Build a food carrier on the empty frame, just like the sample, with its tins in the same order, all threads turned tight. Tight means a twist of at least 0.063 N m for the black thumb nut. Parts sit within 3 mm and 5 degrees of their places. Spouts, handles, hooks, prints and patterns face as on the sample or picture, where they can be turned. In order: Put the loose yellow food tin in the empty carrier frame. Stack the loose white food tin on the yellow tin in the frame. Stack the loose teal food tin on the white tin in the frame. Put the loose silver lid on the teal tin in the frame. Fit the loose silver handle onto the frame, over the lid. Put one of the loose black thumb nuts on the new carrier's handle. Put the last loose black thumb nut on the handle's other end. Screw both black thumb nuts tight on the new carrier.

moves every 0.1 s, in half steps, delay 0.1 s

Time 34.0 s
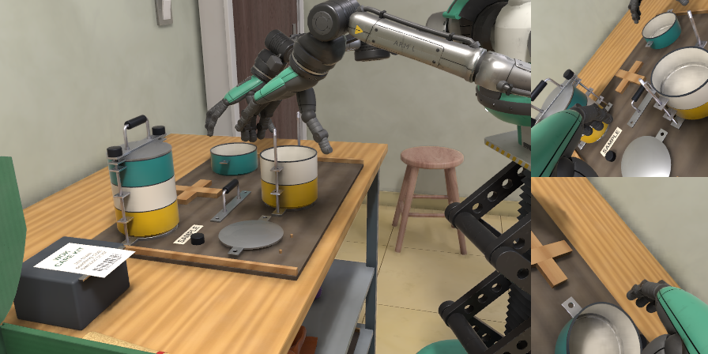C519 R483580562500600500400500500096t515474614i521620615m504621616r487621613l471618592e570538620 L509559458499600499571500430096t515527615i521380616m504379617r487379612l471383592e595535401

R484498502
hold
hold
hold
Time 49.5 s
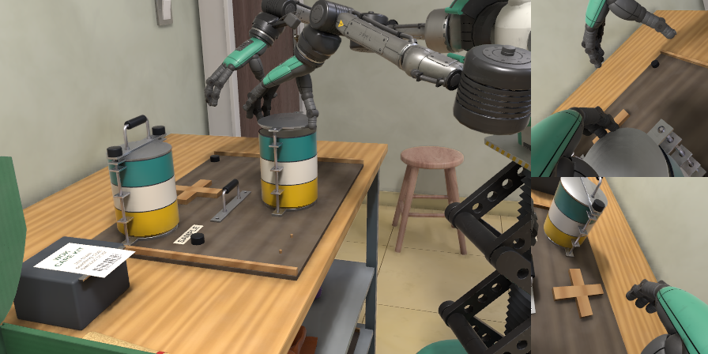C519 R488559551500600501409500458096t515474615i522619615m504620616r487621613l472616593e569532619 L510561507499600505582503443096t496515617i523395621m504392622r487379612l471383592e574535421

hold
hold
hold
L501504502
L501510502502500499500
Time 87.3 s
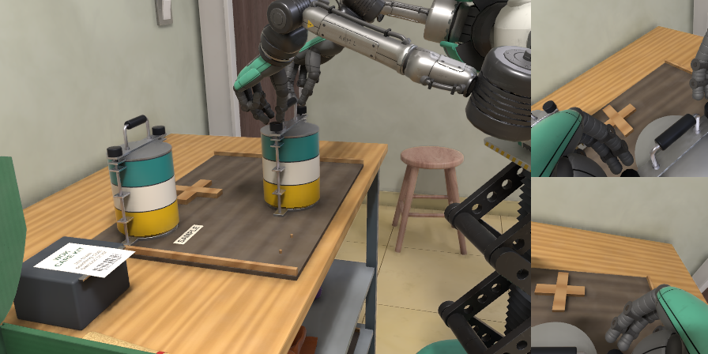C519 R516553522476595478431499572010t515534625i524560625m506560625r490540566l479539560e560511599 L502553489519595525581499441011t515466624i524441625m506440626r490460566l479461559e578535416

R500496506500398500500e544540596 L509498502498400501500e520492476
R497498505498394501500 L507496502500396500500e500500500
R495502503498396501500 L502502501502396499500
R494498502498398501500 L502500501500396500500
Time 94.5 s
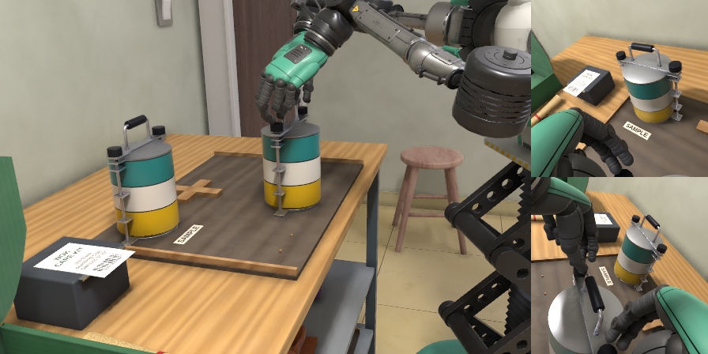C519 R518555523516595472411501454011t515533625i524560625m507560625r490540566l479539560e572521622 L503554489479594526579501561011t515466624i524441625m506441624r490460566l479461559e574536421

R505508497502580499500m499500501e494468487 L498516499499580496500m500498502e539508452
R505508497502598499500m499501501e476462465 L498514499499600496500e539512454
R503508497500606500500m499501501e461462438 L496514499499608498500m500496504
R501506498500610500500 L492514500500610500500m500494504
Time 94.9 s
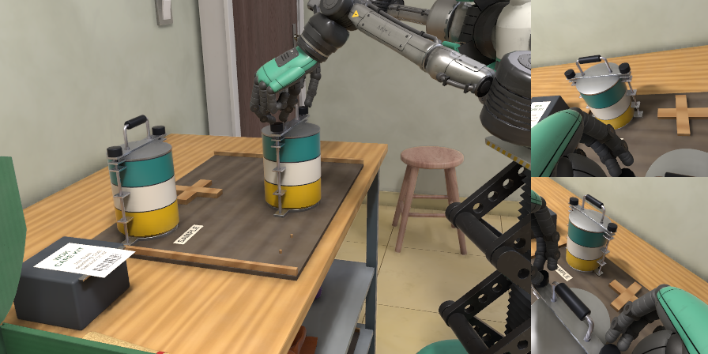C519 R518555523497595468400500509011t515533625i524560625m506560625r490540566l479539560e570516619 L504554489497595531600500508009t515466624i524441625m506445622r490460566l479461559e580537414

R501506496500612500500t499501499m500501501 L492512502502610499500m501493505
R501500496500596500500t500501499e455478402 L492508502502594499500m501490506
R497486497502556501500 L494492502502554499500
R496476501502502501500 L496484501502502499500m501488507
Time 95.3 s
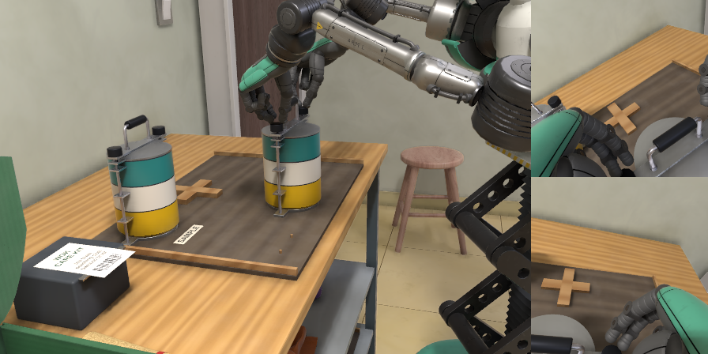C519 R518555523476594477430500572011t515534624i524560625m506561626r490540566l479539560e561510601 L503554489518595525581500442008t515466624i524441625m506446622r490460566l479461559e579538416

R497478503500446500500 L502486501500446500500m501488506
R499492504500406500500m500499499 L509492502500408500500
R499496504500390500500 L511494501502392499500m499503498e511502489
R497498505500386500500 L506498500502388499500m499507496
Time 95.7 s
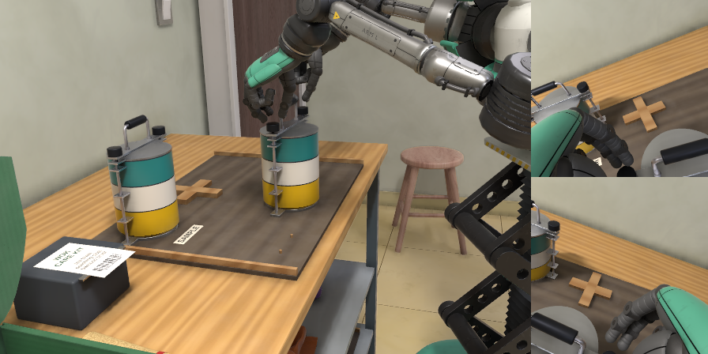C519 R518552522489595471406500535011t515534624i524560625m506560626r490540566l479539560e564512608 L504552488506595531598500482015t515466624i524441625m507433629r490460566l479461559e581537413

R494500502498392501500 L502500501502392499500
R494500502496400501500 L501500502500398500500e457474549
R494506502496424501500 L501508502499422498500
R498522501498462501500 L502522501499460498500
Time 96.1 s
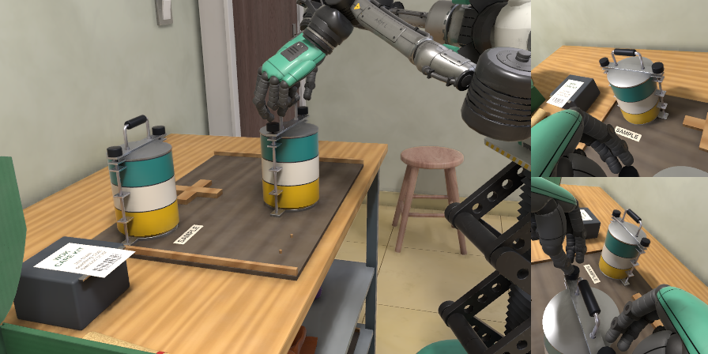C519 R518552522513595472408501462011t515534624i524560625m506560625r490540566l479539560e572519621 L503552489482594528584500554011t515466624i524441625m506440625r490460566l479461559e576536418

R501526498500510500500 L500526500499510498500
R503516497500558500500e502480499 L499520498498558499500
R503504497500586500500e491462484 L497516497499588498500
R503504497500600500500 L495514497499602498500
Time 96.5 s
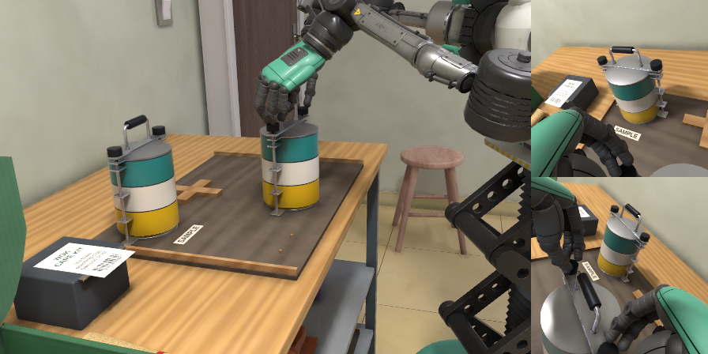C519 R518556523508595469402501478011t515534624i524560625m506560625r490540566l479539560e572520622 L504554489487595529592501539009t515466624i524441625m506445622r490460566l479461559e577536418

R501504496500608500500t500500501 L494514500499610498500m501493504
R501504496500612500500m501500500 L492512500499612498500m501492505
R501504496500612500500e445470388 L490512501501610498500m501489507
R499496496502584499500t501502500 L493502504504584499500m501487508
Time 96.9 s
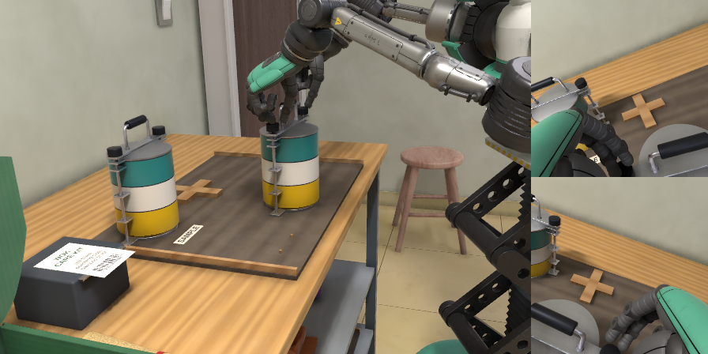C519 R518555523483594472415500553012t514533625i524560625m506560625r490540566l479539560e564514610 L504555488512595528593499463008t515466624i524441625m506447621r490460566l479461559e581539413

R495482497502540501500t502502500 L495486505504542501500m501485508
R496478501502484499500 L499482504502484499500m501485507
R499484504500430500500 L504488501500430500500m501489504
R500492506500398500500t500499499 L508494500500400500500e524502473
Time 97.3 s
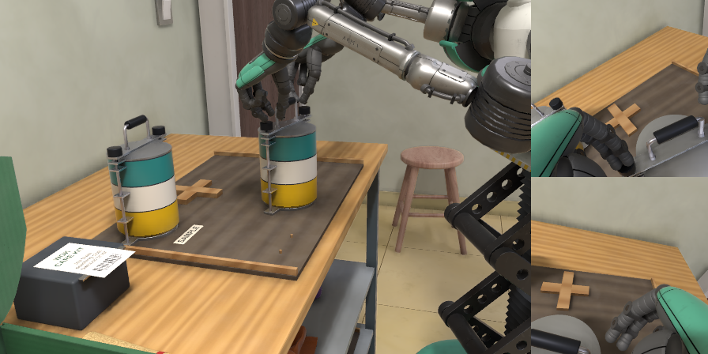C519 R517553522479595475423500564010t516535625i524560625m507560625r490540566l479539560e560510600 L503552488516595527587499451014t515466624i524441625m507434628r490460566l479461559e578539417

R499496504500388500500 L509498502502390499500m500504498e505508497
R495500503500388500500t499499500 L504500501502388499500m499508497
R492500502498394501500 L502500501500394500500m499508497e468482535
R494500502496402501500 L503500503500402500500
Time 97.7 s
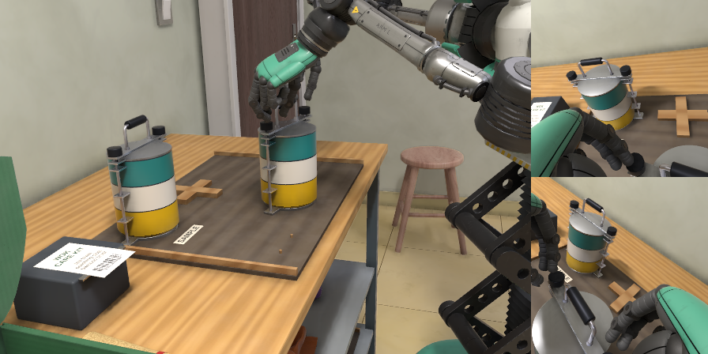C519 R518552522504595470401501490011t515534624i524560625m507560625r490540566l479539560e569517618 L504552488491595531596500528013t515466624i524441625m507437627r490460566l479461559e580539415

R496510501496434501500 L503510503500434500500m500502499e468486542
R498526501498476501500 L501526502
R502524499500526500500 L497524497499526498500
R506510498500568500500e498478494 L498512494499570498500
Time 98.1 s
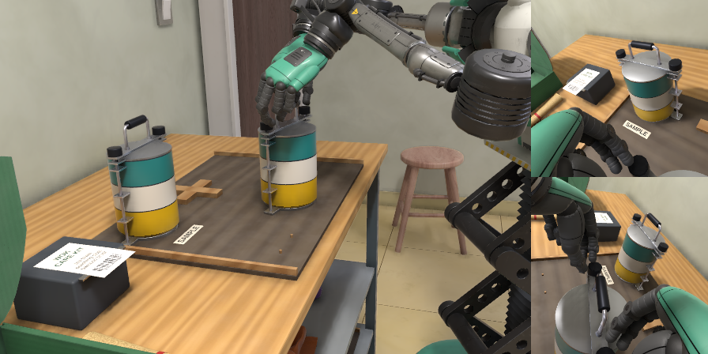C519 R518555523515595472410501456012t515533625i524560625m507560625r490540566l479539560e572522622 L503555489480594526580500560011t515466624i524441625m506440625r490460566l479461559e574536421

R505508497500594500500e486464477 L498510499498594499500
R503508495500604500500t500501499 L494510502499604498500e531522469
R499506496501610502500 L492510502499610498500
R499506496501612502500t501502499 L492510502499612498500i500498501
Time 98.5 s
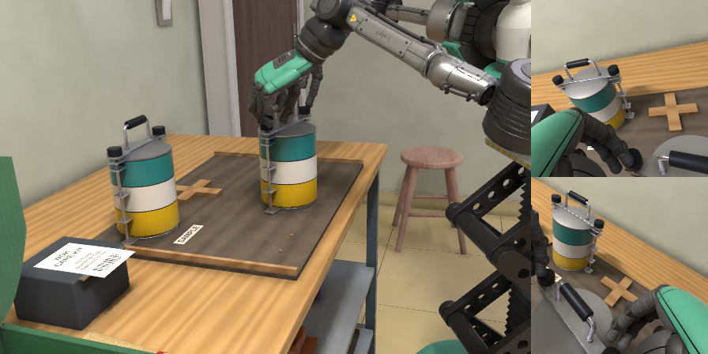C519 R518556523494595469402501521012t514532624i524560625m507560625r490540566l479539560e569516617 L504555488501595532600500497010t515466624i523442624m506440625r490460566l479461559e581539413

R499504496500608500500e448476390 L493508504502608499500
R499492498500572500500t501502500 L496496507502572499500i500499501
R499478498502524501500t502504499i499497499m499497499r500500499l500500499 L500482506502526499500i500499501m500497501
R499476502502466501500t501506499i499496499m499496499r500500497l500500498 L503480503500466500500m500496502
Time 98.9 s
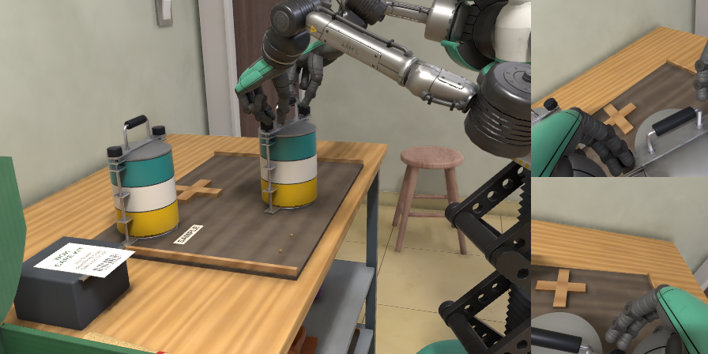C519 R517554522476594478432500573011t515534624i524560625m507560625r490540566l479539560e560511599 L503554488519595525580500440010t515466624i524440626m506443624r490460566l479461559e578541418

R499486504500420500500t500499500i500501500m500500501r500499500l499500500 L506486500500420500500i500501500
R500494506500398500500m500502501r500500501l500500501 L510494499500398500500m500499500e524478467
R497498505500392500500 L507498502500394500500m500501499e505474488
R494500502498394501500 L502500501500394500500
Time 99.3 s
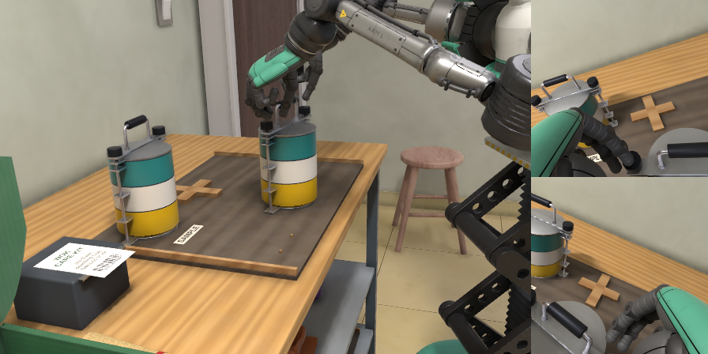C519 R518552522492595470403500525010t515535624i524560625m506559625r490540566l479539559e565514611 L504552488503595531600500493011t515466624i524440626m506440625r490460566l479461559e581538413

R494498502498396501500t500500501 L501500502502396499500
R496498501498406501500 L503500503502406499500
R496498501496440501500 L503498503500440500500
hold
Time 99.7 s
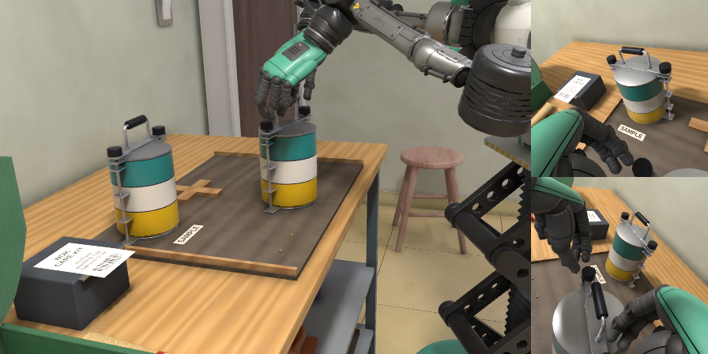C519 R518552522515595473410502457011t515534625i524560625m506560625r490540566l479539560e571521621 L503552489481594527581500558011t515466624i524441626m506440625r490460566l479461559e576535419

R499500498498496501500 L501500498499496498500
R501498498 L501500498
hold
hold
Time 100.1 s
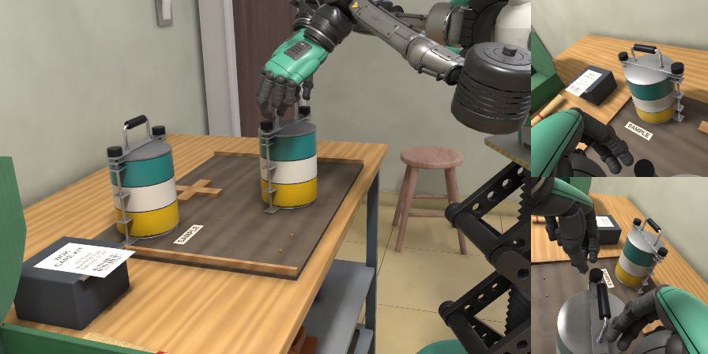C519 R518552522516595472412501453011t515534625i524560625m506560625r490540566l479539560e571522622 L504552488480594526578500562011t515466624i524441626m506440625r490460566l479461559e574534421

hold
R507498502500512500500 L491498506500510500500e499492498
R511498503502522499500 L483498513500522500500
R513500503502526499500 L479500516499526498500
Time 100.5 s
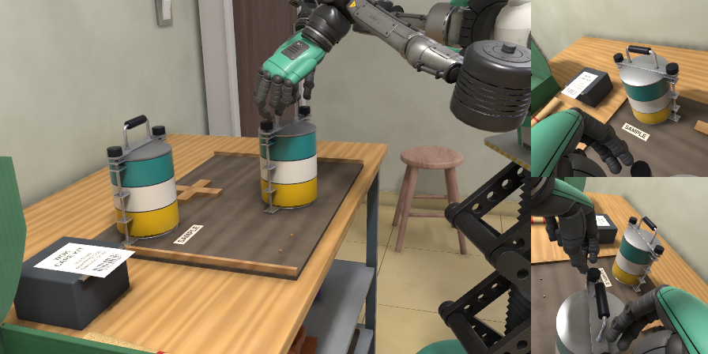C519 R519552523514595471409501458011t515534625i524560625m506560625r490540566l479539560e572522622 L502552490481595527581500558011t515466624i524441626m506440625r490460566l479461559e574534422

R511502503500526500500 L481500515500526500500
R507502502500516500500 L488500509500516500500
R502500501500506500500 L497500503500506500500
hold
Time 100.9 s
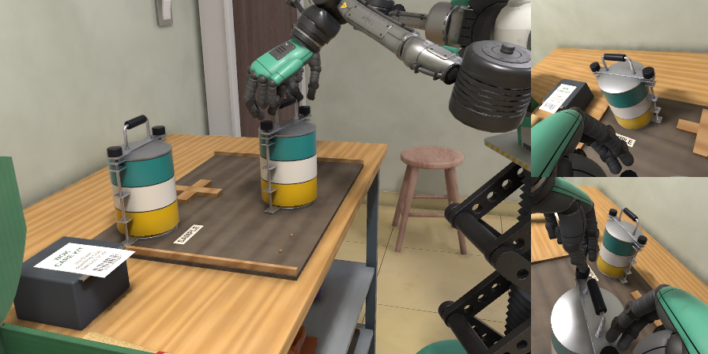C519 R520552523510595470404501472011t515534625i524560625m506560625r490540566l479539560e573521623 L499552492486595528589499545011t515466624i524441626m506440625r490460566l479461559e573534422

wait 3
R502498499 L502500499
R504498499
L502500499
hold
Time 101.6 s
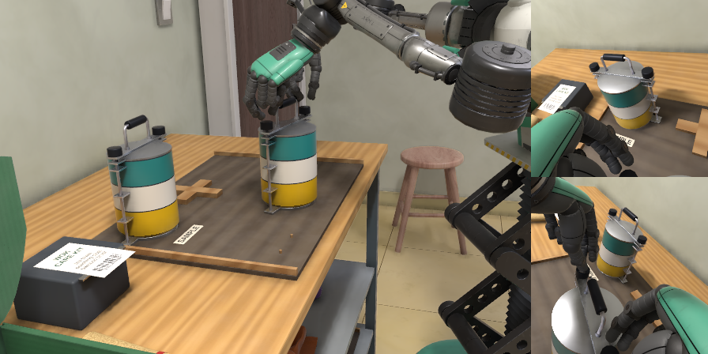C519 R520552523510595470404501472011t515534625i524560625m506560625r490540566l479539560e573521623 L499552492486595529589499545011t515466624i524441626m506440625r490460566l479461559e573534422

R500500500
hold
R500508500 L500508500
R498524499e500504500 L500520500
R499528498500524500500e494504493 L500524500501524502500
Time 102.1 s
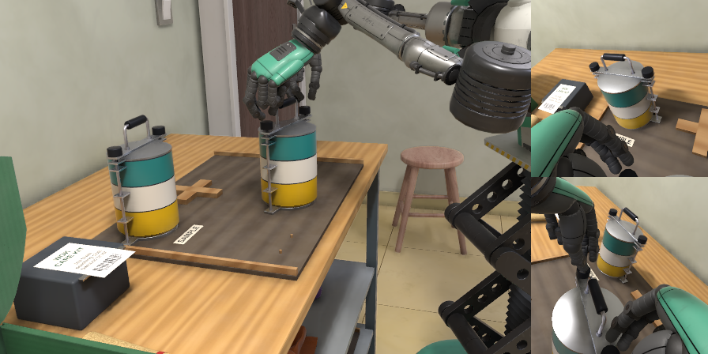C519 R520553523510595470404501472011t515534625i524560625m506560625r490540566l479539560e573521623 L499553492486595529589499545011t515466624i524441626m506440625r490460566l479461559e573534422

R504516499499566498500 L498518501500566500500m500499501
R507514496501598498500 L498514499499598498500
R503512495501608498500m500504503 L493512498499606498500
R502512493501608498500m501505504 L492512500500606500500m500495504
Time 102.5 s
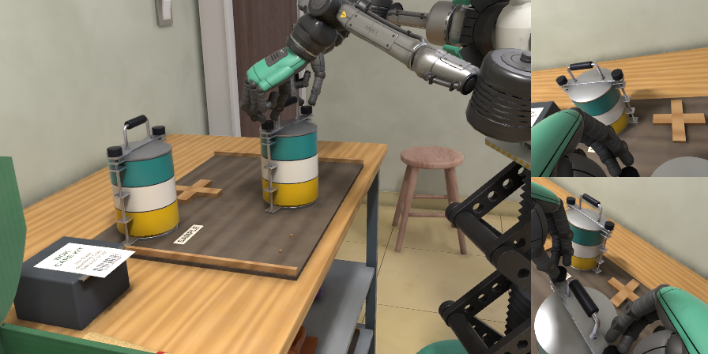C519 R520555523496595468401500512009t515534625i524560625m506556623r490540566l479539560e569520618 L500554492498595531600500506009t515466624i524441626m506444622r490460566l479461559e578537417

R504512493501608498500m501506504e448460390 L493510504502608499500
R504510493501606498500e464430383 L493510506501608498500m501492505
R502498493502574499500m500507505e489426412 L497498505502576499500m501491506
R501484496502532499500e506444459 L499484504502534499500m501490506
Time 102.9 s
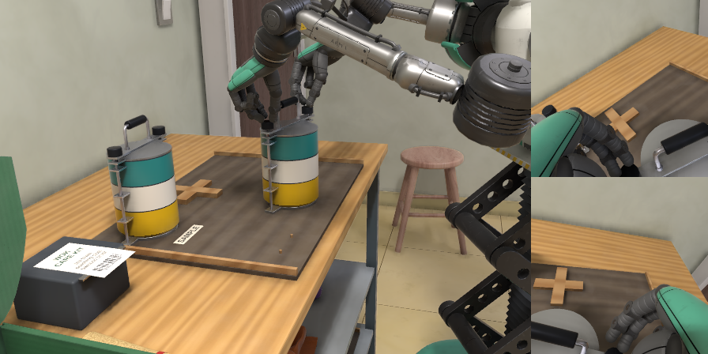C519 R520555523474594480438500579010t515534625i524560625m507558623r490540566l479539560e559510597 L499554492521595523576499435008t515466624i524441626m506446622r490460566l479461559e573538423

R500482500m500505504e509466487 L503480503m501489506
Rm500499499e506484498 Lm500498501
Rm500497498 Lm500503498
Lm500505497
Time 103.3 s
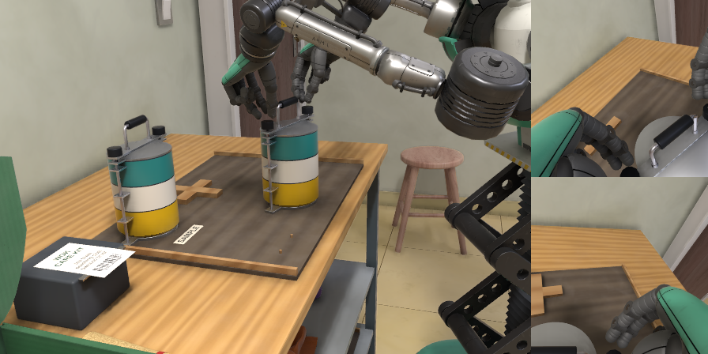C519 R520552523471595484450499586013t515534625i524560625m507563628r490540566l479539560e560502591 L499552492524595520565499424014t515466624i524441626m507435628r490460566l479461559e571537426

R499500498m500498499
hold
R500498500
R500498500
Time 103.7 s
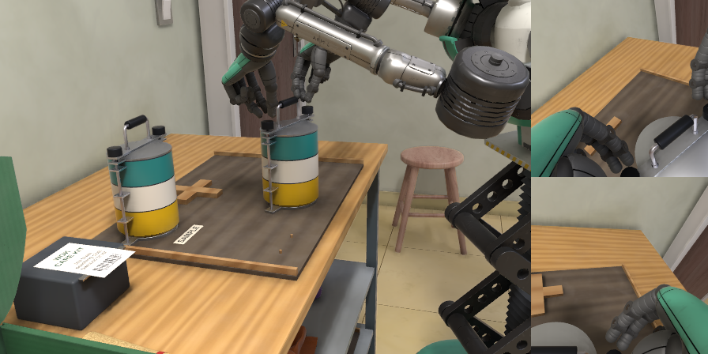C519 R520552523472595484450499586011t515534625i524560625m507560626r490540566l479539560e560502591 L499552492524595520565499424011t515466624i524441626m507440625r490460566l479461559e571536426

hold
hold
R502500501498458501500 L500500500500456500500
R505500505498414501500 L502500501498412501500
R508498508499394502500e546526618 L509500504501396502500
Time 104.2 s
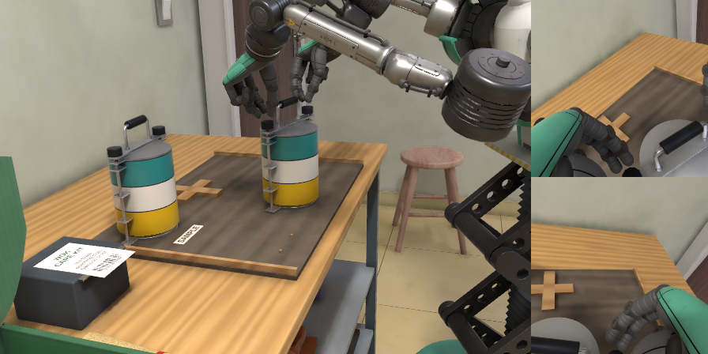C519 R520552522476595478433500575011t515534625i524560625m507560626r490540566l479539560e561502595 L499552492520595524580499440011t515466624i524441626m507440625r490460566l479461559e572537424

R504498507499392502500e553532612 L510498506501394502500e520502474
R499498504498392501500e553542598 L507500502502394499500
R495500503498394501500 L502500501502396499500
R494506502499412502500 L502508499500412500500
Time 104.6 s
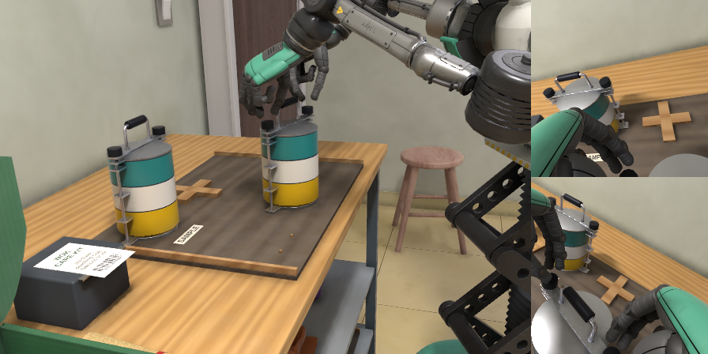C519 R522552523499595468400501506011t515534625i524560625m507560626r490540566l479539560e571509617 L500552493496595532599500512011t515466624i524441626m507440625r490460566l479461559e577537417

R496520501499452502500 L500520500499450498500
R500526500498500501500 L500526500499500498500
R501516498500552500500 L497518497499554498500
R505510495501588498500 L497516497499590498500
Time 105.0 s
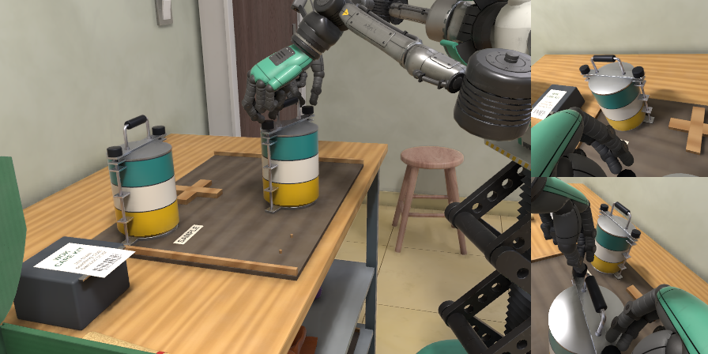C519 R521556523506595468401501484011t515534625i524560625m507560625r490540566l479539560e574515623 L499555493489595530594501534011t516466624i524441626m507440624r490460566l479461559e575536421

R502504493500604500500 L495510495499604498500m499500501
R500506494500608500500e445464403 L493508496499606498500
R497506495500610500500 L492508500500608500500t497501501
R498506494502612499500e453470378 L492508502500610500500
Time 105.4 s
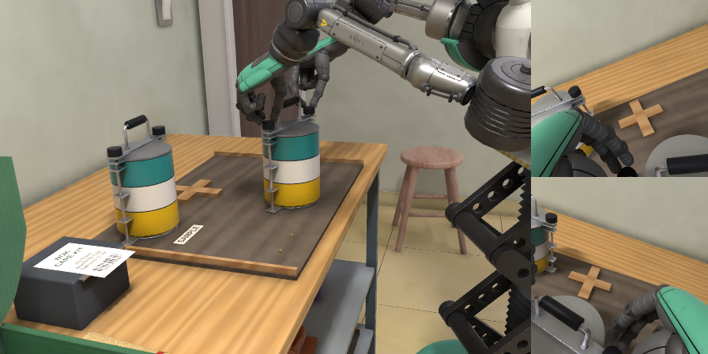C519 R521555523482594472416500555011t514534625i524560625m506560625r490540566l479539560e565509610 L499555493512595528592499462010t517465624i524441626m506440625r490460566l479461559e577539418

R498496492502588499500e474462395 L494498502502586499500t496501501m500501501
R497480495502544499500e496464445 L496484501502544499500
R498474501500490500500t502499499m499499499 L500478500502490499500t497501500
R502482506501436502500t501500499m500499499 L504482501501436502500t499500500
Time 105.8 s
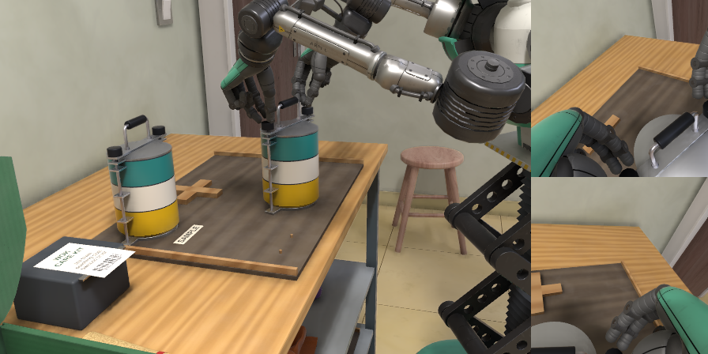C519 R520553522471594484451500587011t515534625i524560625m506560626r490540566l479539560e560503591 L498553492524595519565499424011t514466625i524441626m506441626r490460566l479461559e570538427

R504494507501402502500 L510494499500404500500t501500499m500500499
R502498506500390500500t499500500e548532618 L511498501502392499500
R499500504498390501500 L505500503502392499500e512502484
R497500503498394501500 L503500503502394499500t501500500
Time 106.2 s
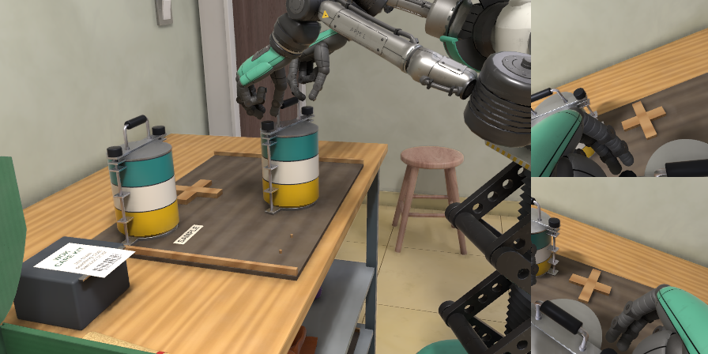C519 R521552523489595470407500536011t515534624i524560625m506559625r490540566l479539560e566506609 L500552492506595531598500482011t514466624i524441626m506441625r490460566l479461559e577537417

R497498503499398502500 L503500505500398500500
R497498503497428503500e525528539 L503498503500428500500
R499498502497468503500 L502498501500468500500
hold
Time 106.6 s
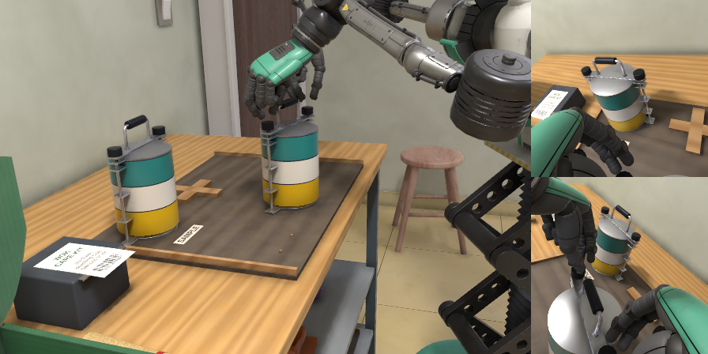C519 R521552523508595469403500476011t515534624i524560625m506559625r490540566l479539560e574514623 L499552493487595530591500541011t515466624i524441626m506441625r490460566l479461559e574537422

hold
hold
hold
hold
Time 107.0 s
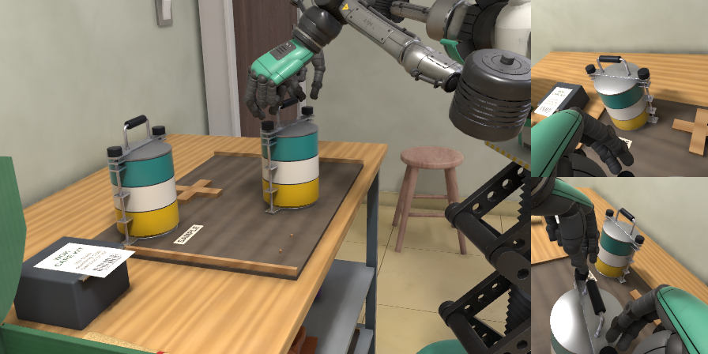C519 R521552523508595469403500475011t515534624i524560625m506559625r490540566l479539560e575514623 L500552493487595529591500542011t515466624i524441626m506441625r490460566l479461559e573537422

R501502504 L501500502
L501500502
hold
hold
R502500493501500498500 L501500496500498500500
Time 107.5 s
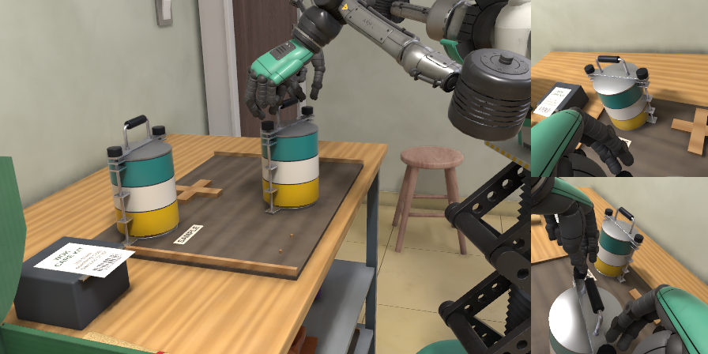C519 R521553523508595468403500475011t515534624i524560625m506559625r490540566l479539560e575514624 L499552493487595529591500542011t515466624i524441626m506441625r490460566l479461559e573537422

R501502489501498498500 L502502491
R502514491 L502516491
R501526496502506499500 L501526496500508500500
R502522499502542499500 L498522499500542500500
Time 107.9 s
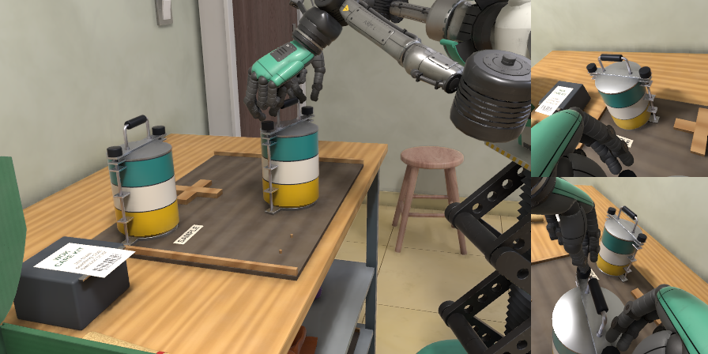C519 R522554522509595469403501474011t515534624i524560625m506559625r490540566l479539560e574514623 L500553492486595529590500543011t515466624i524441626m506441625r490460566l479461559e574537422

R504512501501582498500m500501501 L498516501499580498500
R503510497501604498500m500503503 L496514499499602498500m501496503
R501510496502610499500m500504503 L492512500499610498500m501495504
R499510496502610499500m500505504e445470386 L490512503500610500500
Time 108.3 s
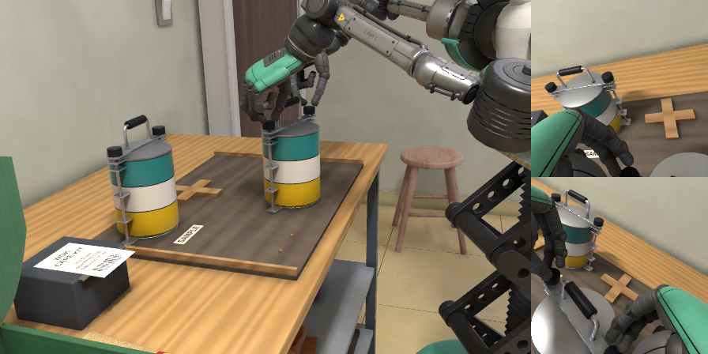C519 R522555522493595469403501523009t515534624i524560625m506557623r490540566l479539560e569510615 L500554492501595531600500495009t515466624i524441626m506444622r490460566l479461559e578540417

R499510496500610500500m500506504e453472380 L491510505502610499500m501492505
R501504496500594500500m500507505e473462393 L495504505502594499500m500491506
R499490496502554499500e497454435 L497490505502554499500m500490506
R498482499499502498500m500506504e518452491 L501482502500502500500m500489506
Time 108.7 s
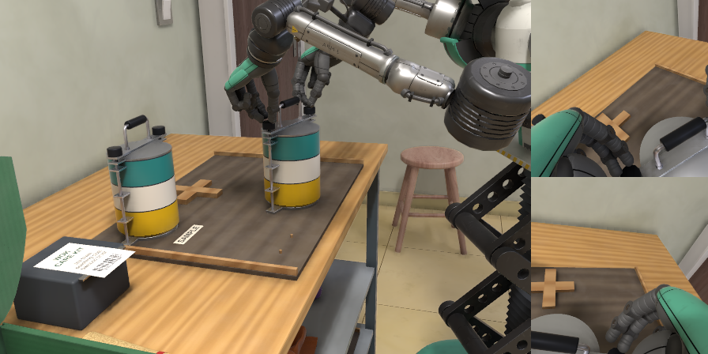C519 R521554523472594482445499584010t515534624i524560625m506558624r490540566l479539560e560503593 L499554492522595521570500428009t515466624i524441626m506444623r490460566l479461559e572540426

R499484502499446498500e532470558 L504486499500446500500m500495502
R503490505500406500500m500498498e533514601 L508492498500406500500m500503498
R503496505498392501500m500497498e538542618 L510496499500392500500m500505497
R499500504498390501500m500497498 L508498500502392499500m500505497e515504479
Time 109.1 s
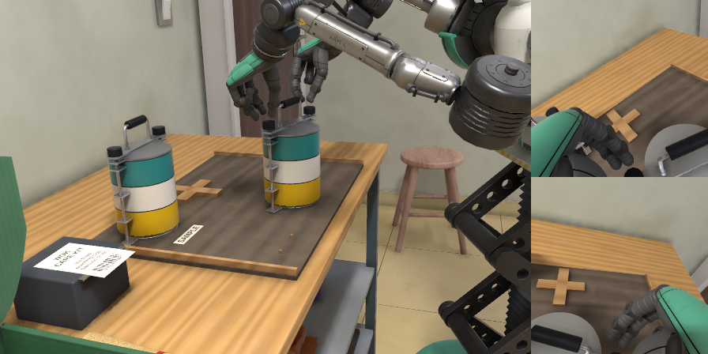C519 R520552522479595476424500565013t515534624i524560625m506563627r490540566l479539560e565499600 L499552492515595527587499451013t515466624i524441626m506435628r490460566l479461559e575539420

R497498503498390501500 L504500501502392499500e496506507
R497500503498392501500 L502502501502394499500
R499506502496422501500e528526544 L502508501500420500500
R499522502496464501500 L502524501
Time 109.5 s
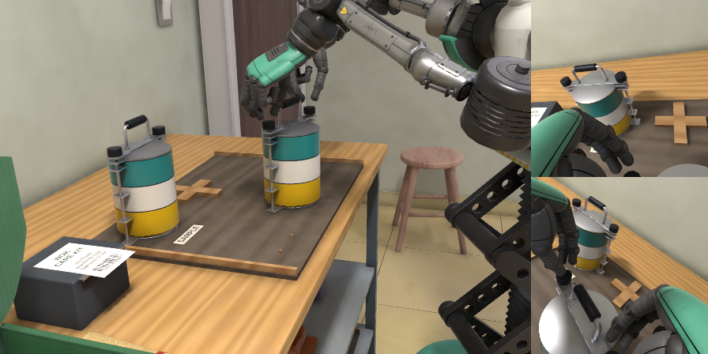C519 R522553522505595469400502491011t515534624i524560625m506560625r490540566l479539560e573509620 L500552492491595531596500527011t515466624i524441626m506440625r490460566l479461559e576539419

R499524498500514500500 L499524498499516498500
R503516497502560499500 L497516497499562498500
R503504495502590499500e469464448 L495514497498588499500
R500504494500604500500m500499500 L491512498499602498500t497502501
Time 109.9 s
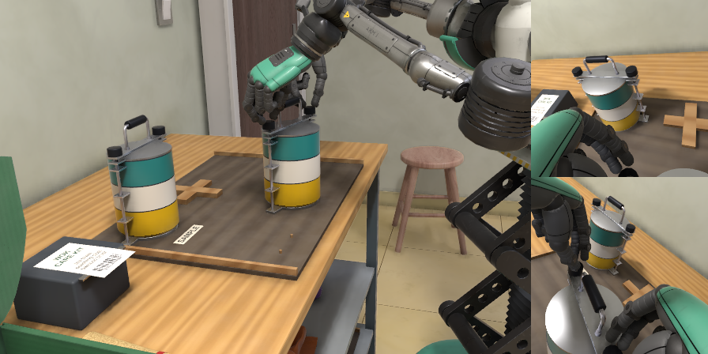C519 R522556522503595469400501494011t515534624i524560625m506561625r490540566l479539560e573509620 L500554492493595531597500523010t517465624i524441626m506440625r490460566l479461559e576540419

R498504494501610502500t501500501e452454397 L491512498500608500500
R497504495502612501500 L492512500500610500500t495503501
R497504495502610499500 L492512502500610500500t495504501
R498494494502580499500m500499500e474488412 L492500502502580499500t494505501
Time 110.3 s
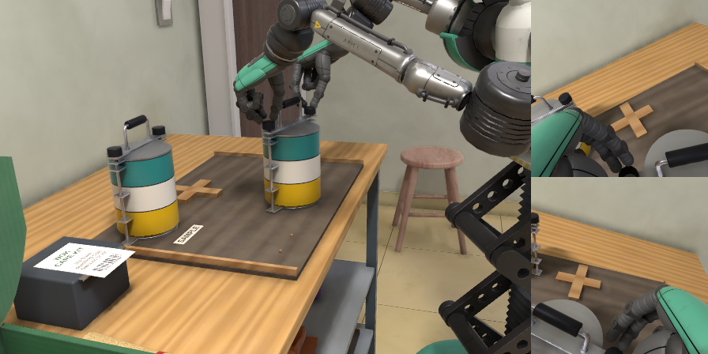C519 R521556523479595475424500566012t514533625i524560625m506560625r490540566l479539560e564500601 L500554492516595526587499450009t518463624i524441626m506439626r490460566l479461559e575541421

R497480497t502500500 L496486501502538499500m500503499
R498476499501510502500t501500500 L500482500t495505501m500501500
L503484503t500501500
R504494501t499500500m500501500 Lt502499500
